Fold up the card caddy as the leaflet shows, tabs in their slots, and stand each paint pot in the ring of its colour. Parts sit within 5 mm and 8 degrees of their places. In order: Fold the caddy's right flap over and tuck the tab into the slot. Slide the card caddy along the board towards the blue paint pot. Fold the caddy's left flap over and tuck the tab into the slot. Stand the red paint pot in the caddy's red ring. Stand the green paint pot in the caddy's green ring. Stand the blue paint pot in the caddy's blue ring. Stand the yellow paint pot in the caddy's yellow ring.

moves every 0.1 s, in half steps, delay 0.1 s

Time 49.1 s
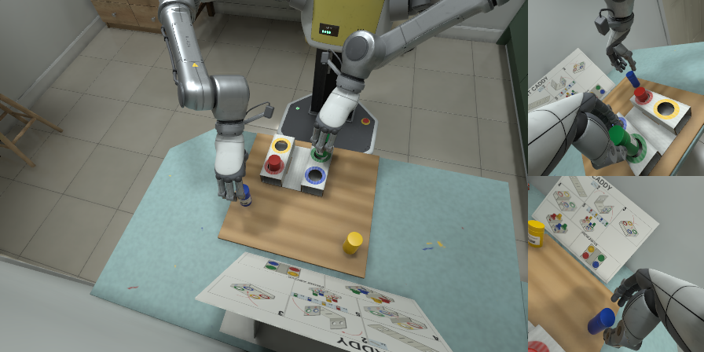C560 R473659339500600500485500401047t513519634i525582636m507582635r489583631e442590442 L528656369500600499555500584029t515472634i525426635m506427635r489432631e621561396

Lt501489497m500504499
R502504501 L501502503t500489498
R501514498 L499510502503500499500t500489498
R499524497 L498522504t500489498
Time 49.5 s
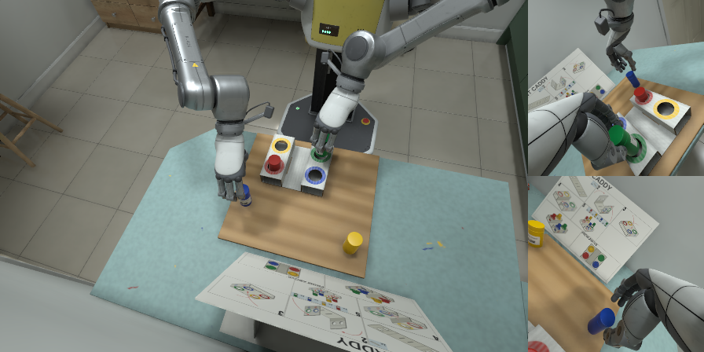C560 R473660339500600500485500401047t513519634i525582636m507582635r489583631e442590442 L528657369500600499555500584029t515472634i525426635m506427635r489432631e621562396

R498532499 L499530502t500489498
R499530502t500503500i500496500m500497500r500497500 L501536503t500489497e489526480
R501522503t501506500i500493500m500493500r500493500 L501536503t500489497e489528480
R503514503t501509500m500490500r500491500 L501532503t500494498i499504499m500502499e492526483
